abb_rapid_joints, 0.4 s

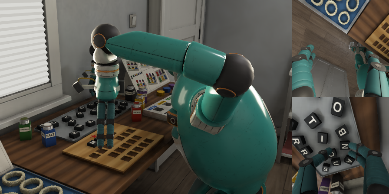R joints 102 94 -74 93 102 -87 72, 510 -431 73, 0 0 -100, 66 -75 0, 41, tips 0 -30 145, 12 29 147, -12 28 147. L joints 46 129 -2 105 -50 98 -67, 372 402 258, 0 0 -100, 0 -100 0, 126, tips 0 75 145, 12 -74 147, -12 -74 147. Torso joints 391. Base. Camera 293 1153 606, -2 -95 -32, -100 2 2
T_ROB_R: MoveAbsJ [101.8,93.9,-74.2,92.7,101.6,-87.2,71.8], vmax, fine, tool0;
T_ROB_R: g_MoveTo 41.0;
T_ROB_R: Set_thumb [0.0,-29.6,145.4];
T_ROB_R: Set_index [11.5,28.5,146.5];
T_ROB_R: Set_middle [-11.5,28.4,146.6];
T_ROB_L: MoveAbsJ [46.3,128.7,-2.4,104.8,-49.9,97.7,-66.7], vmax, fine, tool0;
T_ROB_L: g_MoveTo 126.1;
T_ROB_L: Set_thumb [0.0,75.1,145.4];
T_ROB_L: Set_index [11.5,-74.1,146.5];
T_ROB_L: Set_middle [-11.5,-74.1,146.5];
Set_torso [391.4];
Set_base [0.0,0.0,0.0];

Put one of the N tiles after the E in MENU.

T_ROB_R: MoveAbsJ [98.7,94.0,-74.9,90.1,100.8,-84.2,68.4], vmax, fine, tool0;
T_ROB_R: g_MoveTo 41.3;
T_ROB_R: Set_thumb [0.0,-28.9,145.3];
T_ROB_R: Set_index [11.5,28.0,146.4];
T_ROB_R: Set_middle [-11.5,28.5,146.5];
T_ROB_L: MoveAbsJ [46.2,128.7,-2.4,104.8,-50.0,97.7,-66.7], vmax, fine, tool0;
